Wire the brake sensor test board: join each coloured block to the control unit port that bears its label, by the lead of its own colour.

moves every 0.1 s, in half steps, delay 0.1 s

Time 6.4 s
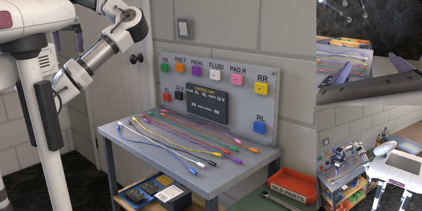C520 R409554560500600501414500551110e478528509

hold
R504502498500506500500
R511502496499514502500
R519504492496526502500
R527506488496538502500
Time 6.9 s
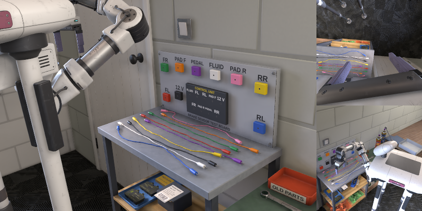C520 R410554560500600500418500557110e478528508

R538510484496552505500
R548512482495562506500
R552512480495570506500e528520446
R552512480497572508500e526522444
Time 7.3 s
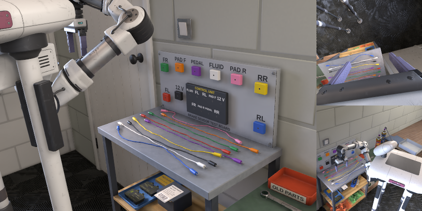C520 R419556556496600497446500584110e481527498

R552514480497572508500e520512429
R553512481498574509500e512500418
R552512483499574507500e509504421
R554512484499572507500e517524434
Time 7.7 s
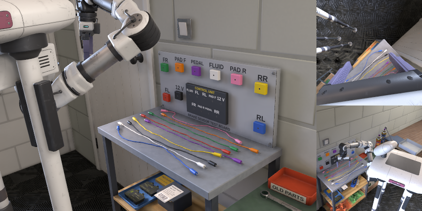C520 R430559552489599500497500600110e486530484

R554514484501572508500e515530436
R555514482503572510500e505520423
R556516484505572509500e494508411
R558518485508572512460
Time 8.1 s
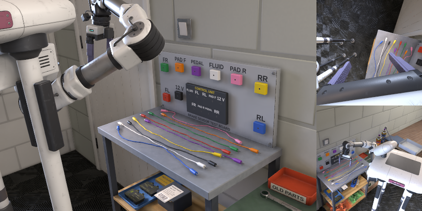C520 R442562549484598509548500588110e488534469

R562520486511570512460e499536418
R567522487514570511460e501550424
R568524488517570511500e494548418
R571526488520570511460e480536410
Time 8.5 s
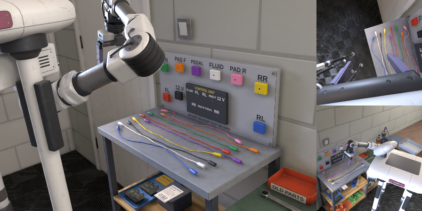C520 R455566546484595526585500553093e487541451

R574528487524568509460
R577530487526568506460
R581532488530568501467
R584534488532566498500
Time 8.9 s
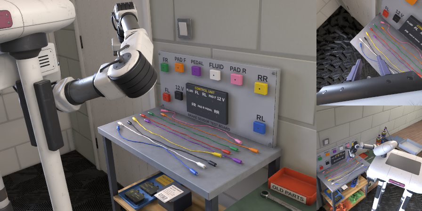C520 R471572544497588547600500505035e482548432

R587534487533564493500
R591536485532566489500
R591534483531564486500
R586532482528562484500
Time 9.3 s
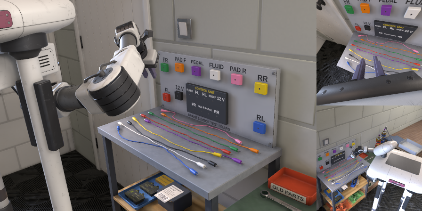C520 R490580541528574561591500459024e472553417

R576528481524556483500
R564522484518546484500
R548516487514534486500
R533512491509524489500
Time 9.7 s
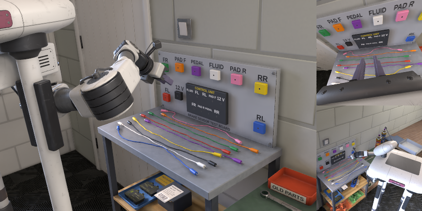C520 R504585538557560557571500429024e469554413

R519508495505514494500
R507504498501506498500
hold
R500498500
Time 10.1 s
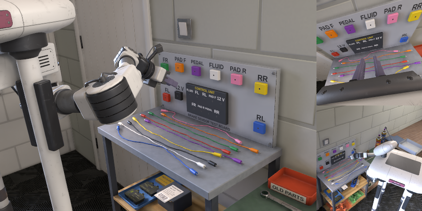C520 R508586537563556553564500423024e471557414

hold
R498502509500496500500
R494508521499488502500
R489514537498478503500
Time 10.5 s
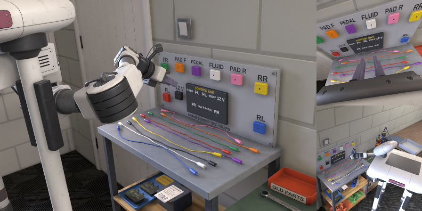C520 R508586537563556554565500424024e471557414

R485520552498468503500
R481522562496462502500
R481522566496460502500
R479524565496460502500
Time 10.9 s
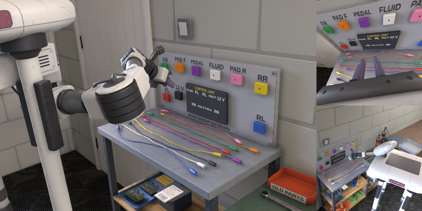C520 R504591549547559566581500442024e475559418

R479524565498460503500e527498537
R477524564496458502500e527496540
R479524562496458502500
R479524562496460502500
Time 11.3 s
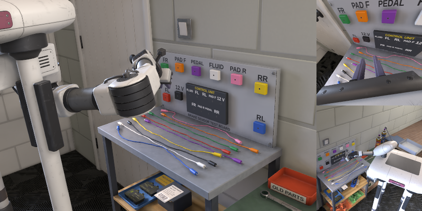C520 R499596562525561575595499468024e481559426

R479526562496460502500
R477532561494460501500
R478536559494460501500
R480540561496458499500
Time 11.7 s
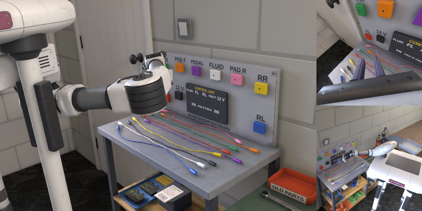C520 R495602575503564576600500496024e488563437

R481546559496458499500
R481552559496460499500
R481556559496460499500
R481562559495460496500
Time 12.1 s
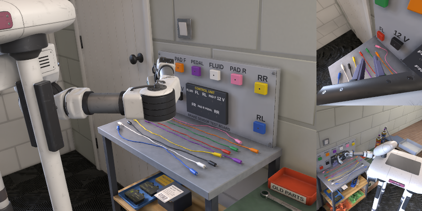C520 R491612588481567572597501526024e495575453

R482568558495460496500
R485570554497462498500
R487570551497466498500
R490558541497472498500
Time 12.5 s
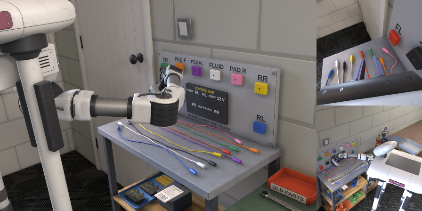C520 R488624598465569563587500549024e497587471

R493542528498480499500
R496522515498490499500
R498508506
hold
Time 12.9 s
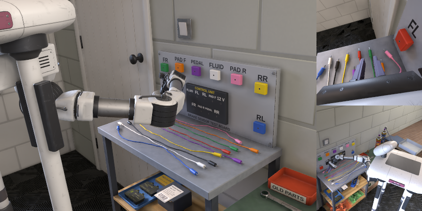C520 R486633605456571555579501562024e496592482

hold
R499502502
R493510512
R483518525
R475526534
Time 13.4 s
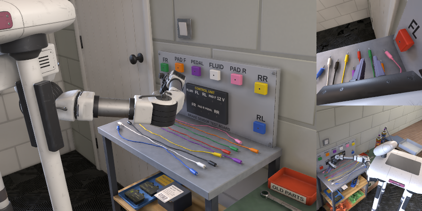C520 R485634606456571555579500562024e496592483

R476530537
R483532528
R490528515
R496518505
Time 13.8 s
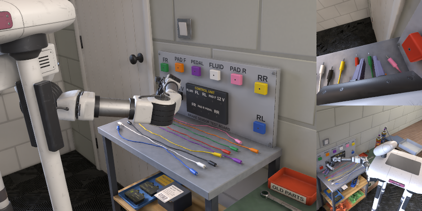C520 R481640613456571555579500562024e495595490

hold
hold
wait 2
R500502500
R500504500
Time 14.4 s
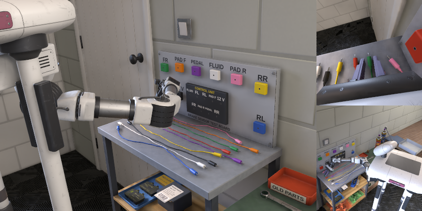C520 R480642613456571555579500562024e495596490

R500506500
R500506500
R500508500
R500508500
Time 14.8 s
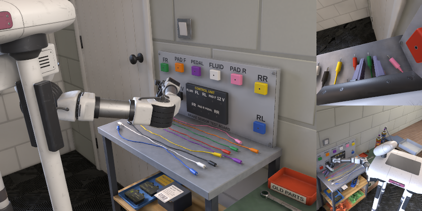C520 R480643613456571555579500562024e494597490

R500500500
hold
hold
hold
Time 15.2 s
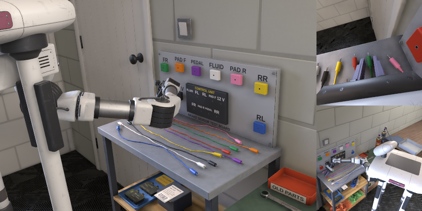C520 R480644613456571555579500562024e494597490

hold
hold
R500502500
hold
hold
R500502500500500500476
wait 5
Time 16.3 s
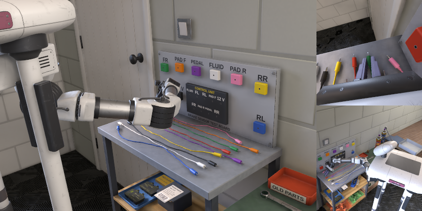C520 R481644613457571556579500561011e494597490

hold
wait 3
R489486494
R484466488500502500500
R486442486500514500500
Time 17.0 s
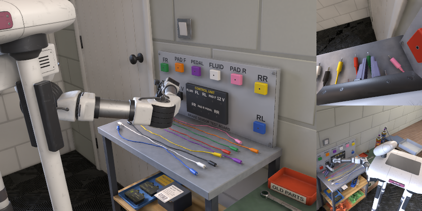C520 R480643613456571556579500562011e495596490

R487428484500526500500
R490422484500536500500
R492422484500540500500
R497428482500540500500
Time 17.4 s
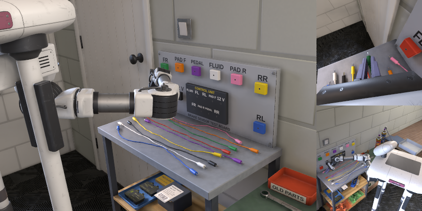C520 R477627609469571563590500544011e497585482

R500436477499540502500
R510448472500540503500
R516456467502540501500
R525470459500542500500
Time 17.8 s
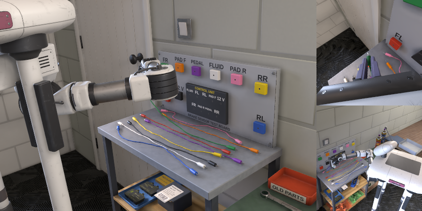C520 R478615604488571570599500517011e498568474

R530480452500542500500
R539492444499542502500
R546500439499540502500
R548508436500540500500
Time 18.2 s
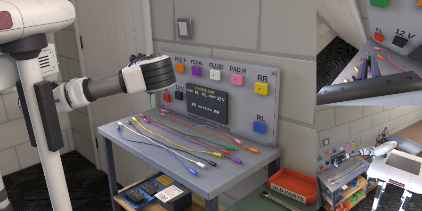C520 R484611595506571571600500491011e495557465

R551510433500542500500
R552512431500542500500
R551512433498542499500
R553516437498540499500
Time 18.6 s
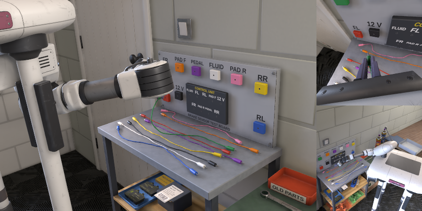C520 R494613581526570566593500462011e493558453

R555522444499540502500
R555536462499540502500
R556548484500538500500
R553556507498530499500e516534541
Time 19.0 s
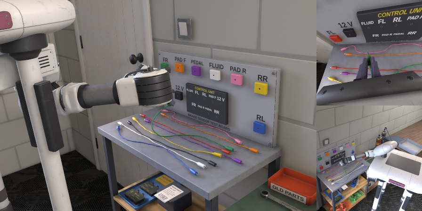C520 R506618570544571555578500437011e493563448

R548554517498524499500
R535544520500518500500
R523532516500512500500
R512518507500506500500
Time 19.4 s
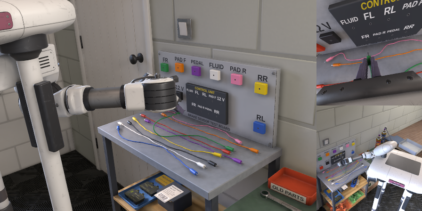C520 R515628573554571546565500424011e496570457

hold
R500500500
hold
hold
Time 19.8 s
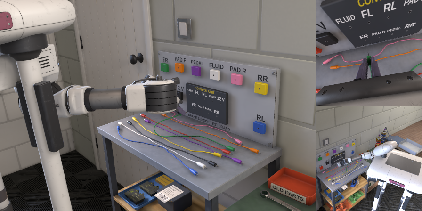C520 R517631574555571544563500422011e496572459

hold
hold
hold
hold
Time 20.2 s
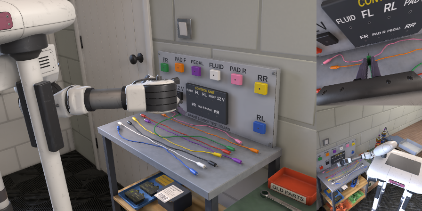C520 R517630574555571544563500422011e496572459

R514498511
R527498524
R533498529
R532498528
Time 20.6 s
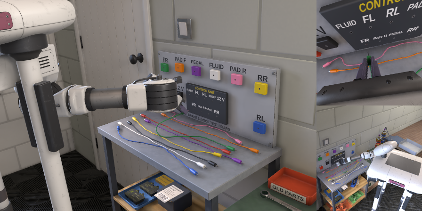C520 R520630576555571544563500422011e497572461

R525498520
R517500514
R514500511e501494511
R513500510
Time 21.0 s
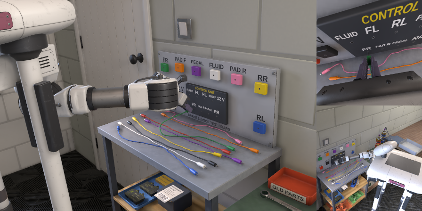C520 R525630581555571544563500422011e497573465

hold
R505500504
hold
hold
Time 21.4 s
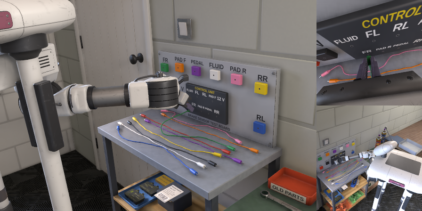C520 R527630582555571544563500422011e497572466

R508500506501500498500
R514500511
R519500515502500497500
R519500515
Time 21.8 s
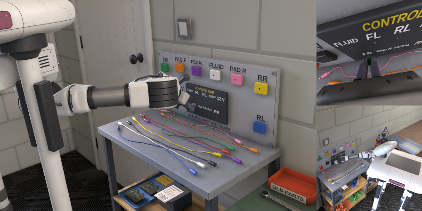C520 R528630583555571544563500422011e498572467

R519500515
hold
hold
R513500510502498497500
R508500506
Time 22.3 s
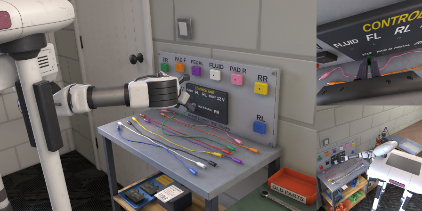C520 R528630583555571544562500422011e498572467

R502500501501498498500
R498500499
R497500498
R498500499500500500500
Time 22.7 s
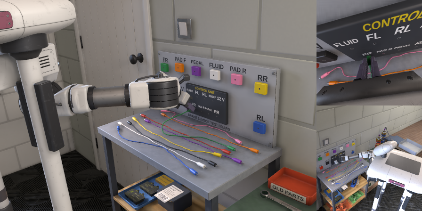C520 R528630583555570545563500422011e498572467

hold
hold
R497500498500500500513
hold
hold
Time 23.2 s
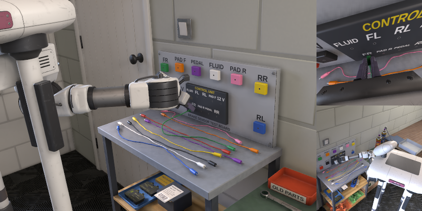C520 R528630583555570545563500422012e498573467

hold
hold
hold
R492484494
R482466488500498500500
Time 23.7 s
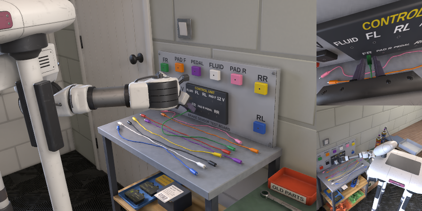C520 R528630582555570545563500422024e497572466

R468450482500492500500
R459446480499484502500e491458467
R457458489500472500500e489460463
R460476499500464500500e490478461
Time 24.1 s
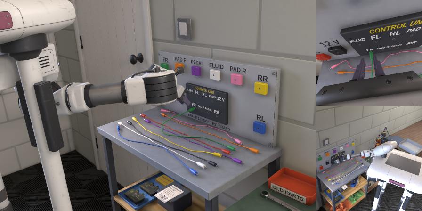C520 R520620579551571549569500428024e496566461

R465490505500462500500e492492468
R467494507500460500500e491488473
R465496505500460500500
R465496505502460501500
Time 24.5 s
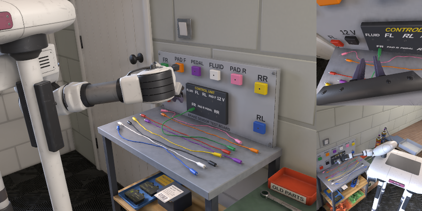C520 R513617580536571561586499450024e494563454

R465496505502460501500
R466496504500460500500
R465498505500460500500
R465502505500460500500
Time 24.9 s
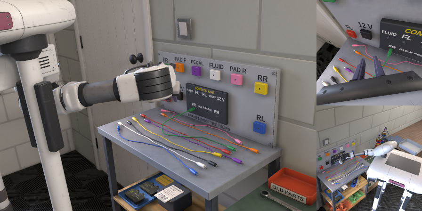C520 R505617580517571569597500476024e493560450

R465506503500460500500
R465506503500460500500
R465510503500460500500
R465516503500458500500
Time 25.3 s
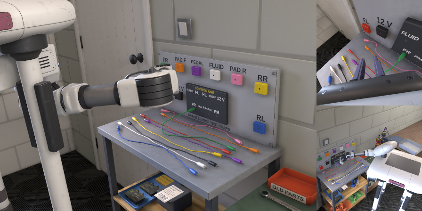C520 R498618581497571571600500504024e493564449

R465520503500458500500
R463524501500460500500
R466528501500460500500
R467532499500460500500
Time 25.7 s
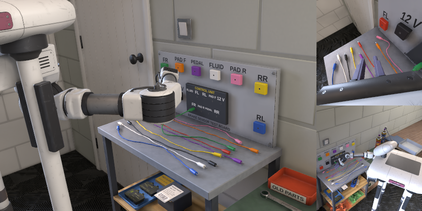C520 R491622581477571567594500533024e494576451

R467538499500462500500
R469542501500464500500
R477536500500470500500
R483526499500478500500
